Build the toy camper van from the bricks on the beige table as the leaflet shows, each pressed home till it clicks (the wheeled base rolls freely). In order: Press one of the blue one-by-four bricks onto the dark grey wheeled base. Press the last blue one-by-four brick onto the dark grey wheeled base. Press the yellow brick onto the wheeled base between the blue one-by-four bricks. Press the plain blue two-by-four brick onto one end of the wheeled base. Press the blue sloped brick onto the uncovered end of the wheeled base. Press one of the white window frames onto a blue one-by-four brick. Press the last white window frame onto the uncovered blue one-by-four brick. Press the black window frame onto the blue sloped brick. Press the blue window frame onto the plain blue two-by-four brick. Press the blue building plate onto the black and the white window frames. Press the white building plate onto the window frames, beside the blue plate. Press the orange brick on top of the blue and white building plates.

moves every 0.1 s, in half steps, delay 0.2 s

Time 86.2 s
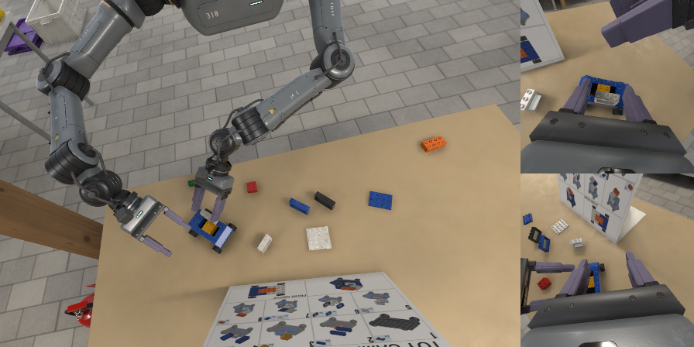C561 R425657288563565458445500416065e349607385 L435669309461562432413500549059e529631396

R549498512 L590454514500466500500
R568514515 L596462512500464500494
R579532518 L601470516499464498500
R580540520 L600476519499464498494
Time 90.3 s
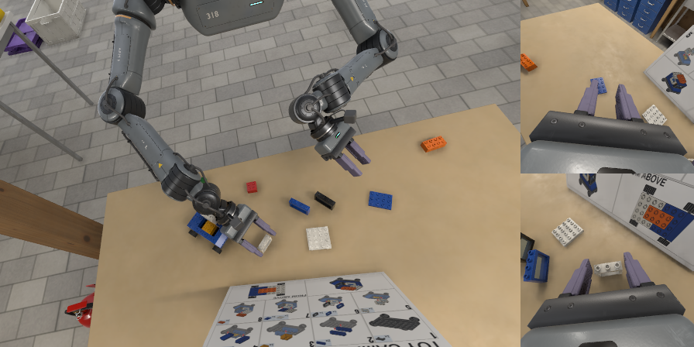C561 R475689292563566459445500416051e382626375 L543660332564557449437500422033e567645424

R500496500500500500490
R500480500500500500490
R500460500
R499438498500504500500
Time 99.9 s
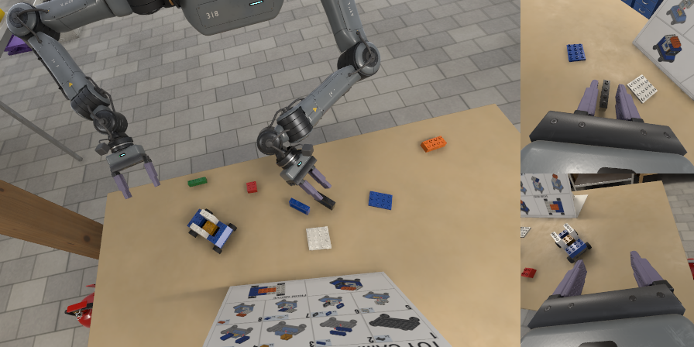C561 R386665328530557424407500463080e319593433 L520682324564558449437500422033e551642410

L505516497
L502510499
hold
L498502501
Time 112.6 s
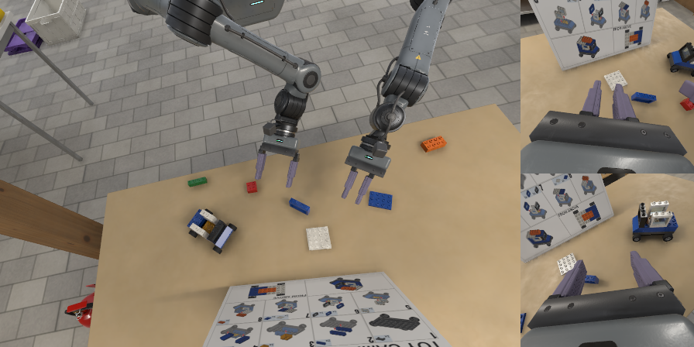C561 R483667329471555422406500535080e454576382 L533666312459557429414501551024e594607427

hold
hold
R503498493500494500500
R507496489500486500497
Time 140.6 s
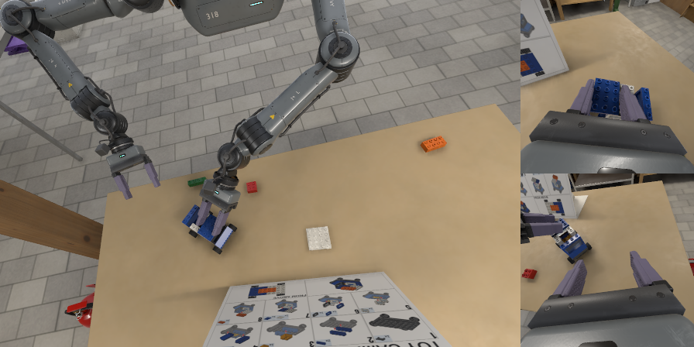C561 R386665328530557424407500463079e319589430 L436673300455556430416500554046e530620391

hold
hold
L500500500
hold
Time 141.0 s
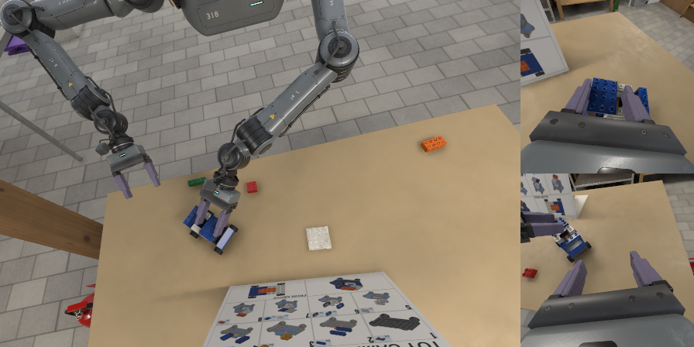C561 R386665328530557424407500463079e319589430 L436673300455555430416500554060e530619391

hold
hold
hold
hold
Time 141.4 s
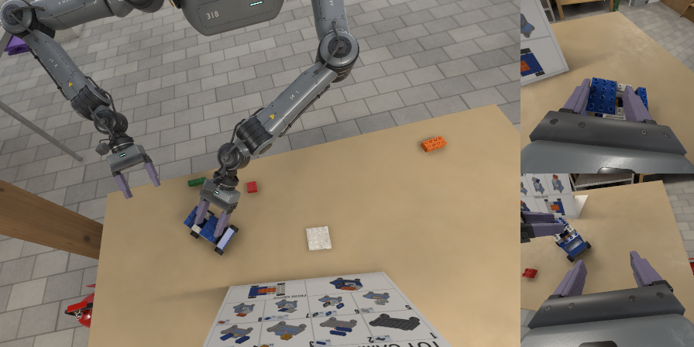C561 R387665328530557424407500463079e319589430 L436673300455556430416500554059e530619391

R503500501 L500498500
R520496498 L504480502
R541492494500502500500 L513462506500498500500
R565494491500504500500 L540456513500494500500
R584500489500506500500 L568460524500490500500
R599502487500506500500 L589470535502488499500
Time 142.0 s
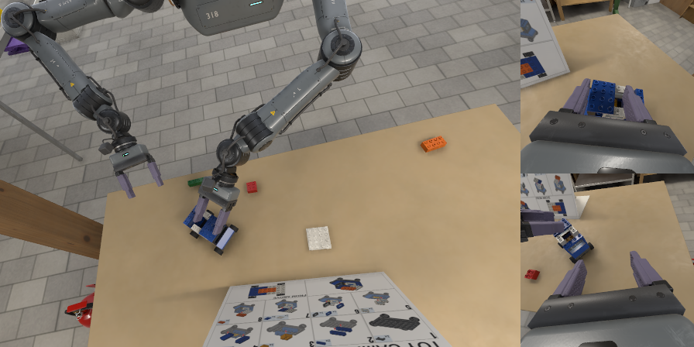C561 R391664328530557424407500464079e319591428 L437668301456556430415500553059e532618390

R605504488500506500500 L596480540502488499505
R604506487497508499500e550574428 L599486541500486500500
R605508484497508499500e561574426 L601492540501486502508
R606508486500508500500 L601496540503486501500
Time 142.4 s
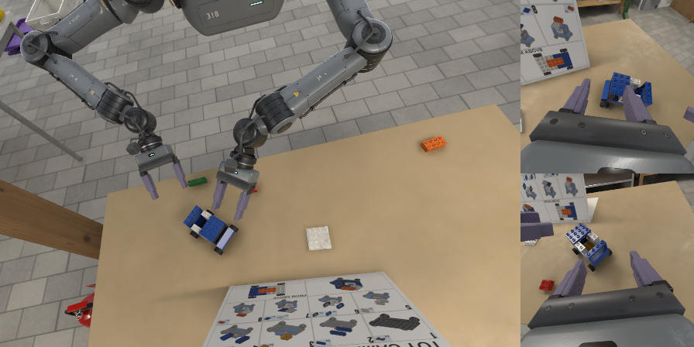C561 R412664325526557422405500468079e326606416 L455661308462556426411500546059e551616394

R606510486500508500503 L602498541502486499504
R605510484500508500500 L602500541500486500500
R603512485500508500500 L602504541500486500503
R603512485498506501500 L602504541502486499500
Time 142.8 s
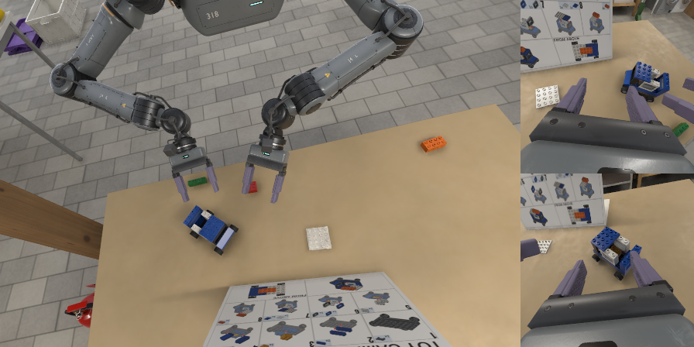C561 R432666322522556420404500473079e341623400 L474659316469556424407499537072e569616404

R605514484498506501500 L599504541502486499504
R604514482499508498500 L599506541500486500500
R602516483499508498500 L602508541500486500503
R601518481500508500500 L602508541500486500500
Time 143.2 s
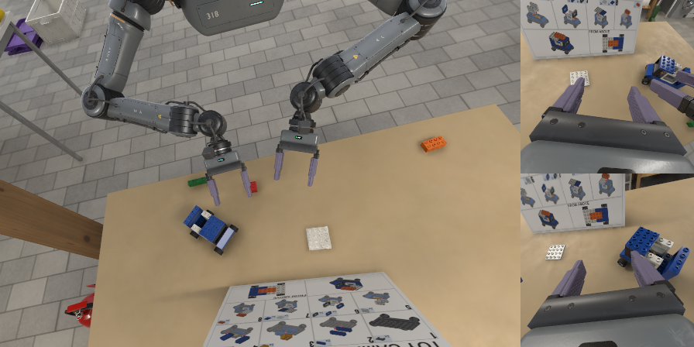C561 R458669318517556419402499479082e362632388 L500660326479557421403500526079e585614417

R603518480500506500500 L599510541502486499500
R602520479497506499500 L599510541502486499500
R599520478497508499500 L599510541500486500500
R598524476500508500500 L600514543500486500500
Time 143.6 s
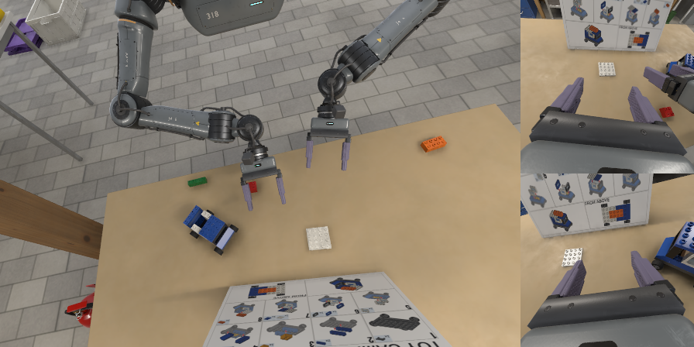C561 R481673313512556418401500485082e387635379 L523662336488557419401500515082e597611435

R595530476500506500500 L600514543500486500500
R578532474499506498500 L600514543500486500500
R556532473 L598514544501486502500
R533528478500502500500 L598516544502486499500
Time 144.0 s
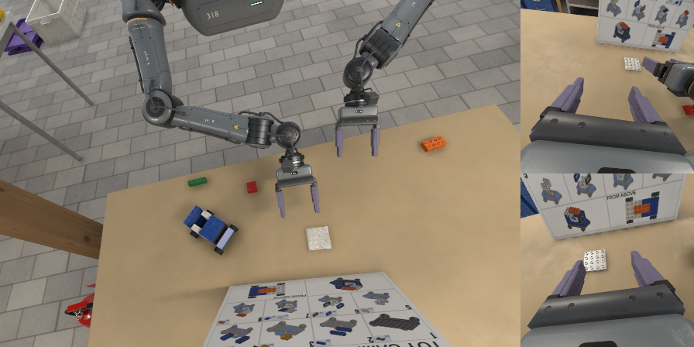C561 R500677309508555417400500490082e413633377 L542664344495557418400500506082e605606453

R514522485500502500500 L599520541502486499500
R502512492 L599522541500486500500
R498506497 L599520541500486500500
L597522542500486500500
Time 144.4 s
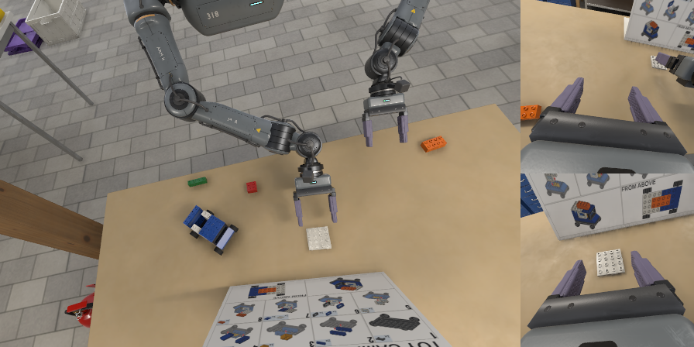C561 R512684303505554416400500494082e427632380 L567668354505558419400500493082e608598469

R500500500 L598526544500486500500
L597530542502486499500
L594534539502486499500
L578534533500488500500
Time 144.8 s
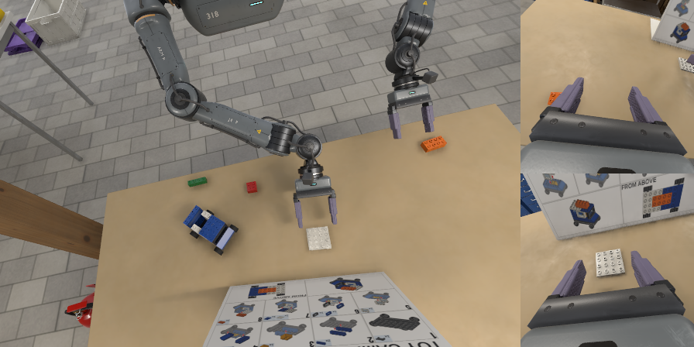C561 R512685303505554416400500494082e427632380 L589673364514558420401500483082e608592480

L559534525500490500500
L535530516500492500500
L517524509
L507514503
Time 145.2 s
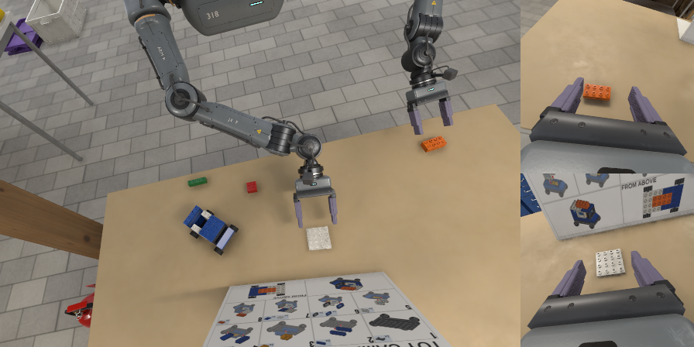C561 R512685303505554416400500494082e427632380 L607680371521559422403500474082e607590483

hold
hold
hold
R499500491
R500504481
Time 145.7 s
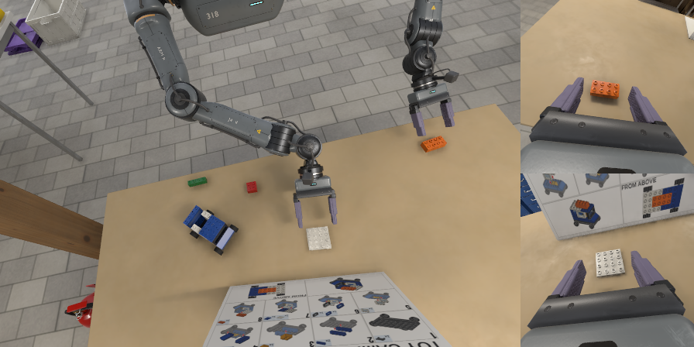C561 R512685303505554416400500494082e427632380 L609684373522558422404500472082e607591482

R502524473
R505546469
R503544477
R502528487
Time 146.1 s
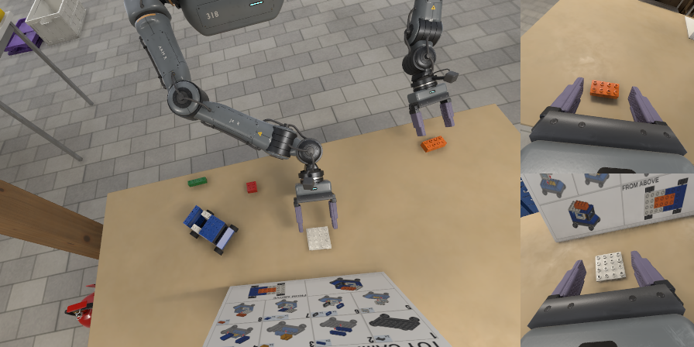C561 R512686300506554416400500494082e430631381 L609684373522558422404500472082e607591482

R499516494
R499510498
hold
hold
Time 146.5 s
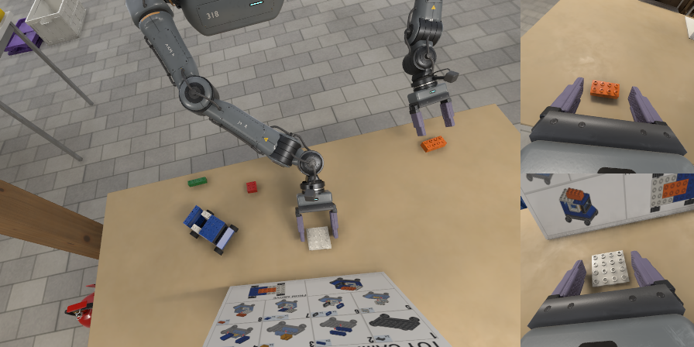C561 R512694295505554416400500494082e436632384 L609684373522558422404500472082e607591482

hold
hold
R500500500500500500460
R500500500500500500460
R500500500500500500460
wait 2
R500500500500500500460
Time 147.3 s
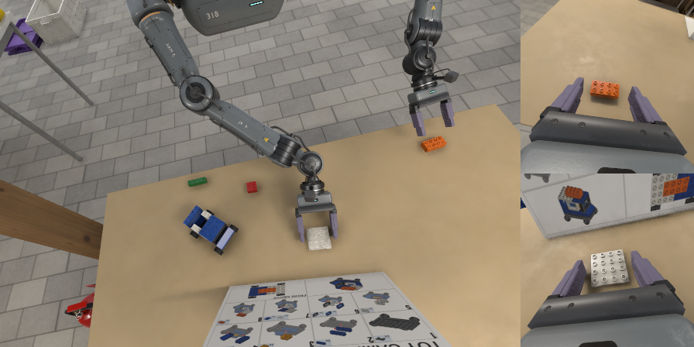C561 R512695295505554416400500494082e437632384 L609684373522558422404500472082e607591482

R500500500500500500490
R500500500500500500490
R500498500500500500490
R500480500500498500500
R496460500500496500500e462500483
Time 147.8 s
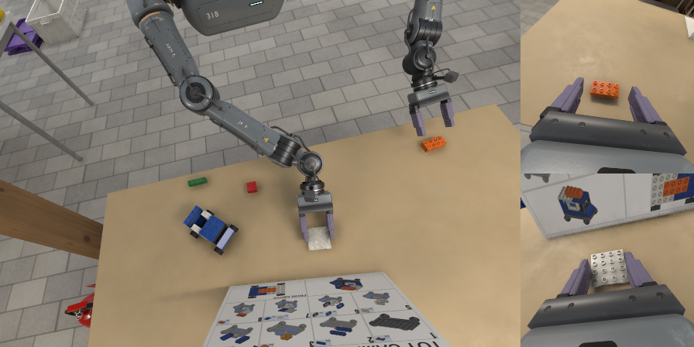C561 R512694295505554416400500494062e437632384 L609684373522558422404500472082e607591482

R482440501500488500500
R468428505500482500500
R447426509500478500500
R431430513500476500500
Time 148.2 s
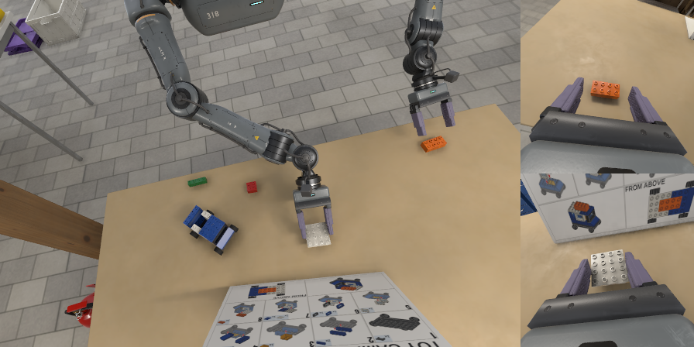C561 R510684296511554417401500487062e428632380 L610684373522558422404500472082e607591482

R419442516500476500500
R413454518500476500500
R408464518500476500500
R406470519500474500500
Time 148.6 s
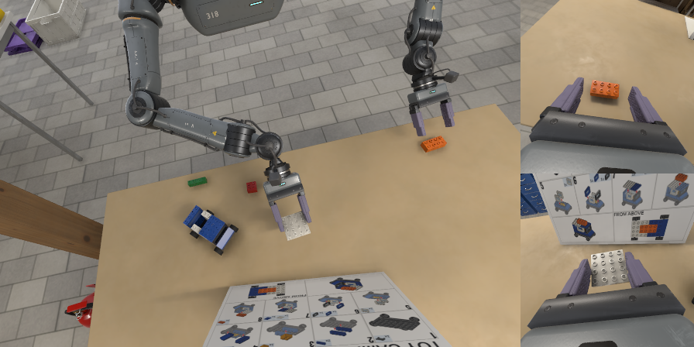C561 R494670299525554420405500470062e400630375 L609684372522558422404500472082e607591482

R405478520500474500500
R403484521501476502500
R400486520503476501500
R400490520502474499500
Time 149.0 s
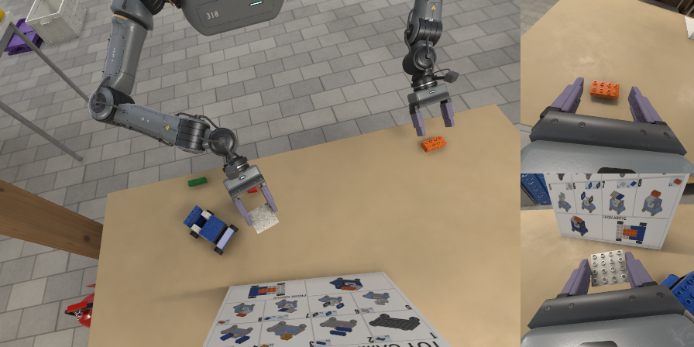C561 R476664303538554425411500454062e373627379 L609684372522558422404500472082e607591482

R401494522500474500500
R401498522500476500500
R402500519500476500500
R402502519500476500500
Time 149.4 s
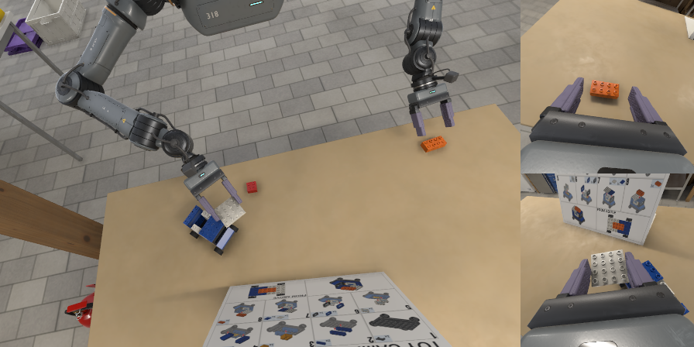C561 R451661309553554435423500437062e350619389 L609684372522558422404500472082e607591482

R400506520502476499500
R403510521502476499500
R417512517500478500500
R437514512500484500500
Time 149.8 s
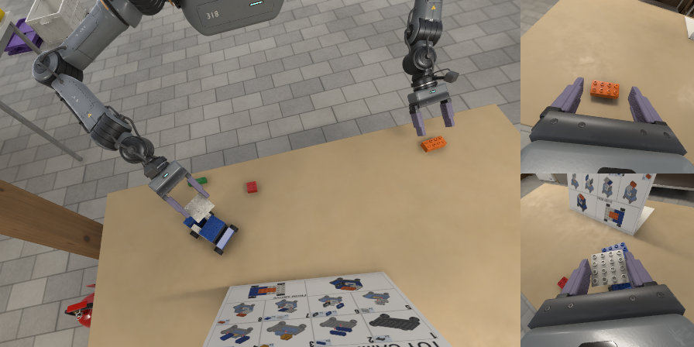C561 R429662313564554446435500424062e334611402 L609684373522558422404500472082e607591482

R459514506500488500500
R476516503500492500500
R488512500
R497508499
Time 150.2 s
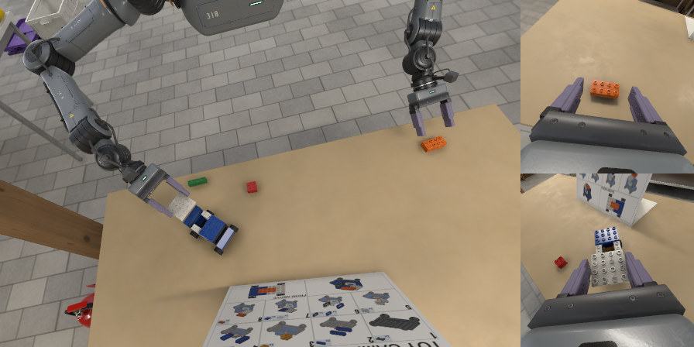C561 R417665315570554454445500416062e329606409 L609684373522558422404500472082e607591482

R502504499500500500500
hold
R500500500
hold
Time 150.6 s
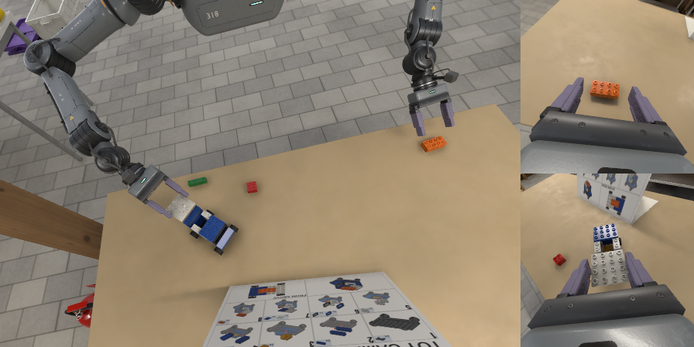C561 R416667315571554454446500416062e329607409 L609684373522558422404500472082e607591482

hold
R525504483 L502500492
R550506467 L506504483
R552506466 L510524471
R538506475 L511544468
R520508486 L504544479
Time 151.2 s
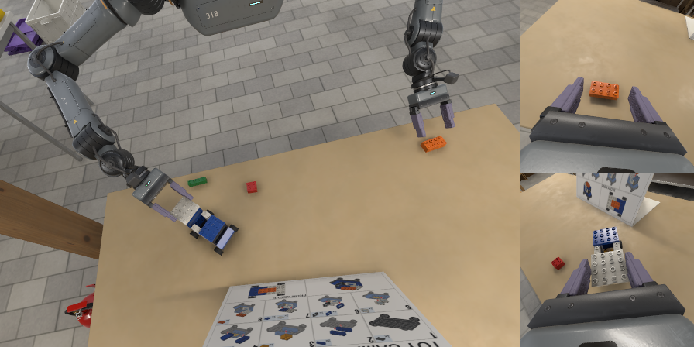C561 R421668312571554455446500416062e332610405 L610684371522559422404500472082e608592481

R509508495 L499530491
R506510499 L501516497
R504512500 L503510498502500499500
R500508500
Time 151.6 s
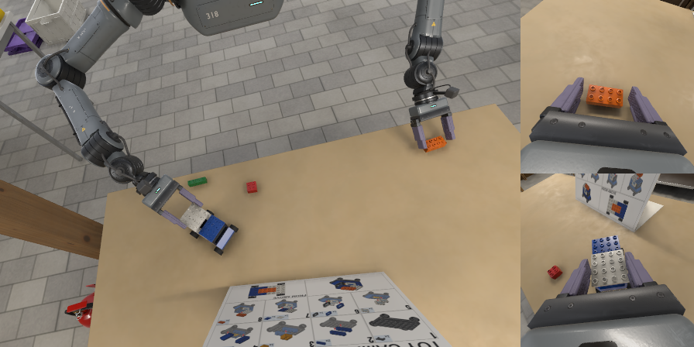C561 R427669308570554454446500416062e336612401 L611692366522558422404500472082e608599474

R497504499
R499502498
R502502499
R503502501
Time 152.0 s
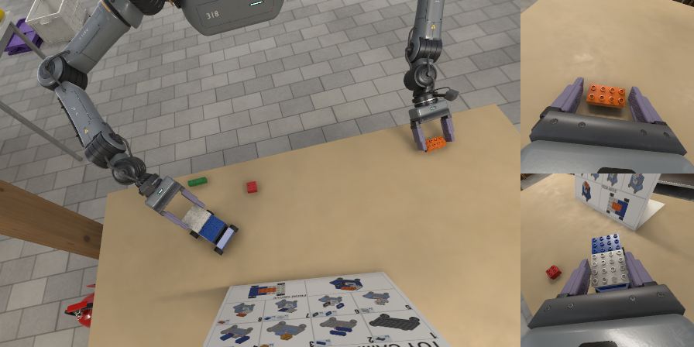C561 R427671308570554454446500416062e337613400 L611694365522559422404500472082e608600474

hold
R500502500
R500506500
R499512503501498502500
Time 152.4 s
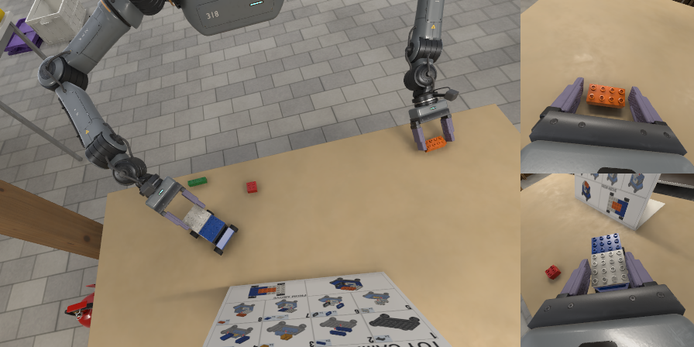C561 R428671308570554454446500416062e337614400 L611694365523559422404500472082e608600474

R498518504
R497526507503500505500
R496532509
R496532509
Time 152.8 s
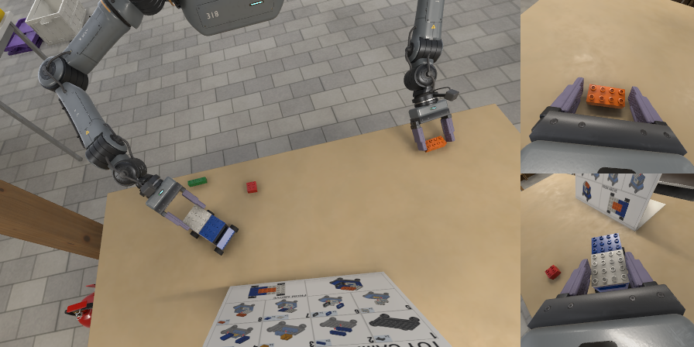C561 R428671308571554454446500416062e337614400 L612694365523559422404500472082e608600474

hold
hold
hold
hold
L500500507
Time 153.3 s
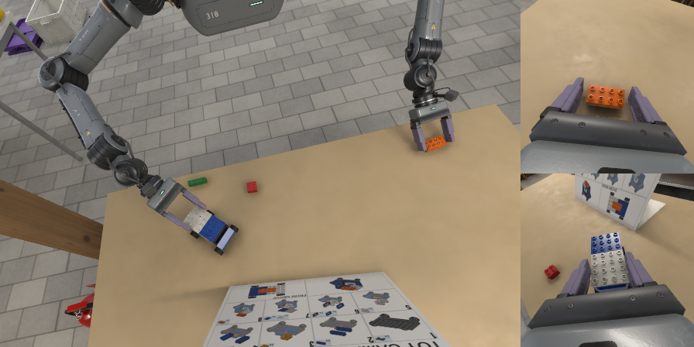C561 R428672308571554454446500416062e337614400 L611694365522559422404500472082e608600474

hold
hold
hold
R498514504502500503500 L500500504500500500460
R500504500501500502513 L500500504500500500460
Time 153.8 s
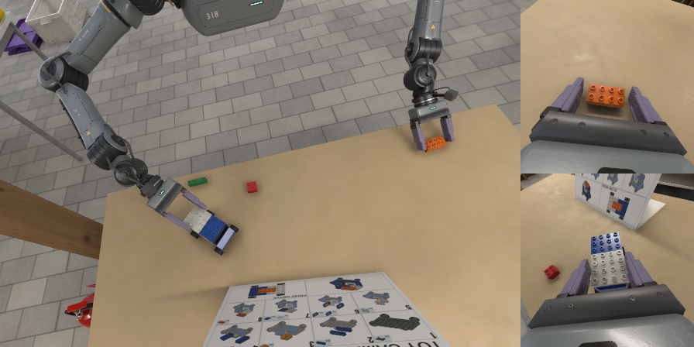C561 R428672308571554454446500416062e337614400 L611694365523559422404500472082e608600474

R500500500500500500500 L499500503500500500460
L500500500
L500500500500500500460
R502500499 L500500500500500500490
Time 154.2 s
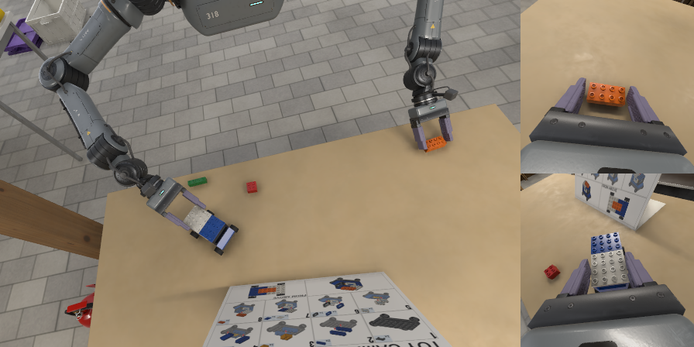C561 R428672308571553454446500416063e337614400 L611694366523559422404500472067e608600474

L500500500500500500490
L500500500500500500490
hold
R500496500 L500498500
R498482501500502500500 L497480499
R492466502500504500500 L491460496500502500500
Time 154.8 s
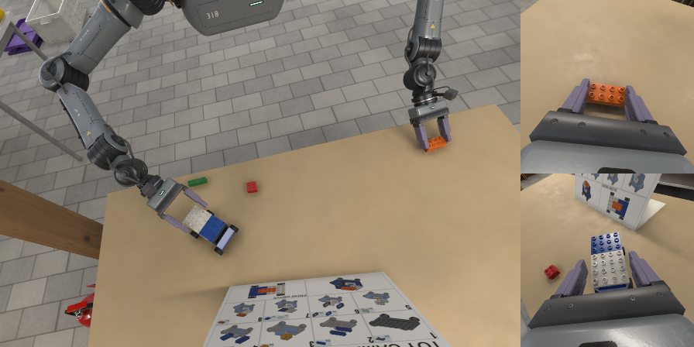C561 R428672308571554454446500416075e337614400 L611694366523559422404500472062e608600474

R472458512501514502500 L471444490500506500500
R451456523501524502503 L446438484500510500500
R433464533503528501500 L424442478501514502500
R423474539503532501504 L412448474501514502500
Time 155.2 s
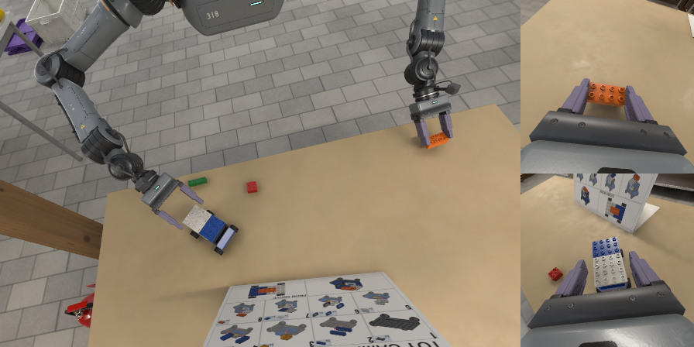C561 R426667308569554452444500417075e334611403 L610688365522559422404500474062e608596477

R419484539501534502500 L407452469500514500500
R420492541501532502500 L404460469500514500500
R420502541503532501500 L400466469500514500500
R420508541503532501500 L399470467500514500500e501514455
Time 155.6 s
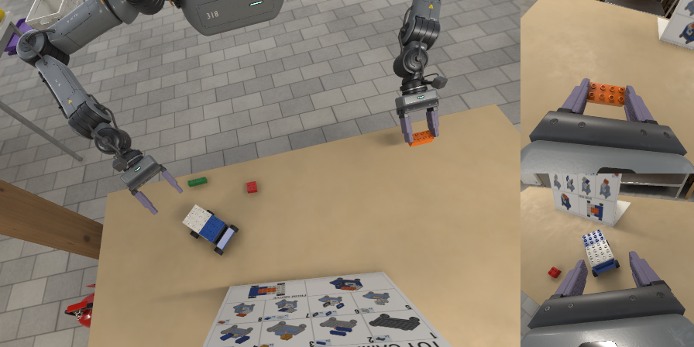C561 R409659317554556437424500435080e324601417 L590674359513559420401500484062e608594476

R432514534501528502500 L399472467500514500500e498518450
R448522526500522500500 L396472467500514500500e495520440
R468522517500516500500 L397480468500514500500
R484520508501510502500 L398478466498514501500
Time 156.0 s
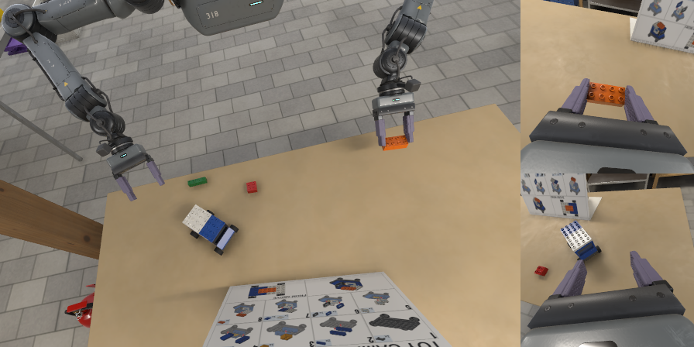C561 R392661326537557427411500455079e319590429 L567666352504559419400500495062e608598468

R494512501 L397482468500514500500
R500504500500502500500 L397482468500514500500
R500500500 L396484467501514502500
L396486467500514500500
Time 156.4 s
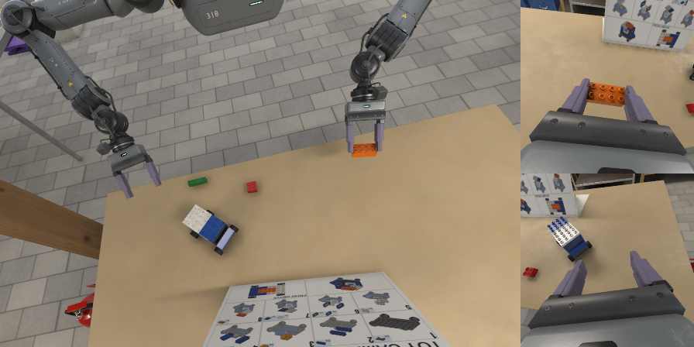C561 R387665328531557424407500462079e319589430 L544662345495559419400500506062e605603453

L396488467500514500500
L397490468500514500500e454514416
L397490468500514500500
L397490468500514500500
